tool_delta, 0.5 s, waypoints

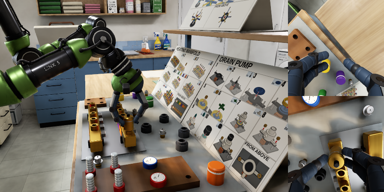R -52 267 631, -1 100 0, -99 -1 -12, 25, tips 0 -23 145, 12 19 147, -12 19 146. L -190 217 1194, 0 100 -1, 52 1 85, 28, tips 0 23 145, 12 -22 146, -12 -22 146. Base. Camera 377, -1 30 95, 100 2 0

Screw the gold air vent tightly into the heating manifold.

R501499501501499565481t500518493i500486495m500487495 L500500500500500500501t500500500i500500500m500500500 B500500500
